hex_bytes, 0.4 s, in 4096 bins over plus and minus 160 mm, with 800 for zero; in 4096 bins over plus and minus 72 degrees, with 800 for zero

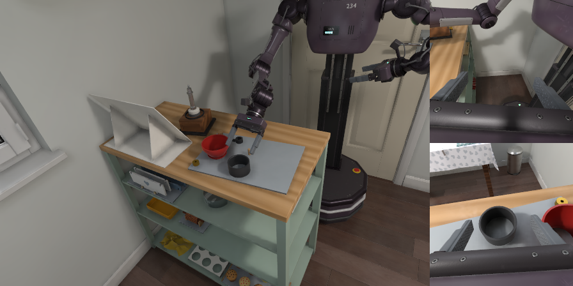R 3 597 793, -52 58 -63, -78 -1 63, 97. L 515 487 1033, -66 35 66, 71 0 70, 110. Base. Camera 1574, -9 58 81, 99 15 0

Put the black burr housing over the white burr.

7BD7A388D8277FD7F11F5801803801800800800000800800800
